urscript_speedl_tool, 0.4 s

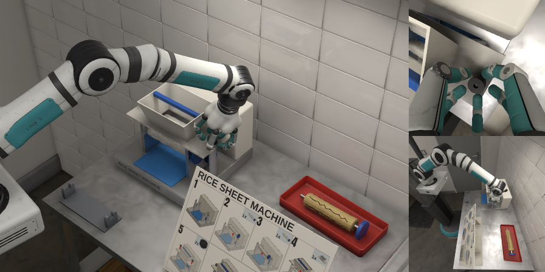R -7 1249 1466, -27 93 24, 25 30 -92, 40, tips 0 -28 146, 26 -10 146, 17 22 146, -16 24 147, -26 -8 146. Base. Camera 1438, -2 65 76, 100 3 0

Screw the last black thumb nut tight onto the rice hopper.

speedl(in_tool([0.001, 0.000, 0.004, -0.03, 0.01, -0.32]), a=5)
rq_move(191)
set_thumb([0.000, 0.000, 0.000])
set_index([0.000, 0.000, 0.000])
set_middle([0.000, 0.000, 0.000])
set_ring([-0.002, -0.003, 0.000])
set_little([0.000, 0.000, 0.000])
set_base([0.000, 0.000, 0.000])
